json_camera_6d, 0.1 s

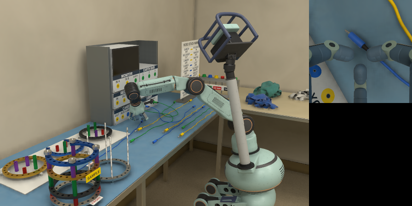R -83 91 1734, 15 61 78, -18 79 -59, 19, tips 0 -18 132, 15 9 132, -15 8 132. Base. Camera 606, 0 -96 -28
{"arm": {"position": [-0.083, 0.091, 1.734], "rotation": [0.972, 0.054, -0.228, -0.181, 0.788, -0.589], "gripper": 0.019, "thumb": [0.000, -0.018, 0.132], "index": [0.015, 0.009, 0.132], "middle": [-0.015, 0.008, 0.132]}, "base": [0.000, 0.000, 0.000]}

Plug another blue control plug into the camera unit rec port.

{"arm": {"position": [-0.080, 0.096, 1.745], "rotation": [0.975, 0.050, -0.215, -0.171, 0.789, -0.591], "gripper": 0.019, "thumb": [0.000, -0.018, 0.132], "index": [0.015, 0.009, 0.132], "middle": [-0.015, 0.009, 0.132]}, "base": [0.000, 0.000, 0.000]}
